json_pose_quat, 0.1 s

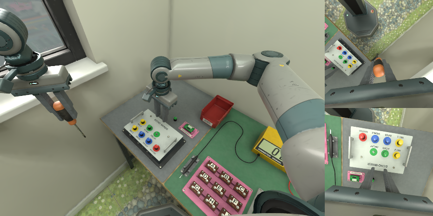R 540 -98 90, 1 0 -100, 82 57 0, 34. L 483 229 257, 0 0 -100, -1 100 0, 29. Base. Head -12 49. Camera 133 -15 629, 64 -14 -75, -21 -98 0
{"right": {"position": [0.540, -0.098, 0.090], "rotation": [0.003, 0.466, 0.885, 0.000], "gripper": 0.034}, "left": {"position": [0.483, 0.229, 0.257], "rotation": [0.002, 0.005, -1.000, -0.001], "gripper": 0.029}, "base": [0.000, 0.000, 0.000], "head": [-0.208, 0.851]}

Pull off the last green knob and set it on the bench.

{"right": {"position": [0.520, -0.044, 0.081], "rotation": [0.002, 0.465, 0.885, 0.001]}, "left": {"rotation": [0.002, 0.005, -1.000, 0.000], "gripper": 0.000}, "head": [-0.206, 0.851]}
